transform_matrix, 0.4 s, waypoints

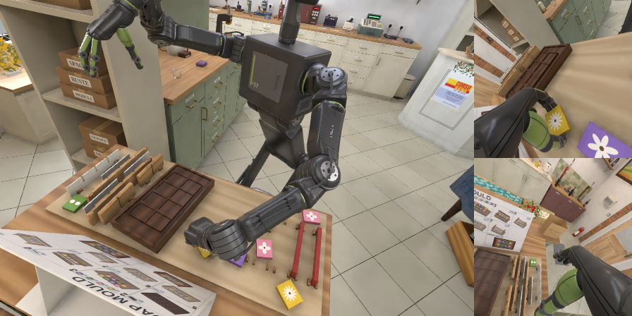R 579 -106 420, 0 0 -100, 100 0 0, 96, tips 15 -12 123, 21 106 124, 4 106 125, -13 107 122, -28 104 102. L 554 254 26, 0 -1 -100, 8 100 -1, 54, tips 15 -11 125, 23 -79 126, 6 -79 126, -10 -40 66, -22 -39 59. Base. Camera 763 527 647, -56 -53 -64, -74 67 10
right matrix: 0.000 1.000 -0.003 0.579 1.000 0.000 -0.001 -0.106 -0.001 -0.003 -1.000 0.420; gripper: 0.096; thumb: 0.015 -0.012 0.123; index: 0.021 0.106 0.124; middle: 0.004 0.106 0.125; ring: -0.013 0.107 0.122; little: -0.028 0.104 0.102
left matrix: -0.997 0.080 0.004 0.554 0.080 0.997 -0.007 0.254 -0.004 -0.007 -1.000 0.026; gripper: 0.054; thumb: 0.015 -0.011 0.125; index: 0.023 -0.079 0.126; middle: 0.006 -0.079 0.126; ring: -0.010 -0.040 0.066; little: -0.022 -0.039 0.059
base: 0.000 0.000 0.000

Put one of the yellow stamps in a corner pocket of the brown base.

right matrix: 0.000 1.000 -0.002 0.579 1.000 0.000 -0.001 -0.105 -0.001 -0.002 -1.000 0.420
left matrix: -0.997 0.080 0.004 0.554 0.080 0.997 -0.007 0.254 -0.004 -0.007 -1.000 0.027; gripper: 0.037; thumb: 0.016 -0.024 0.123; index: 0.023 -0.075 0.125; middle: 0.006 -0.073 0.123; ring: -0.010 -0.040 0.063; little: -0.021 -0.039 0.056
base: 0.000 0.000 0.001
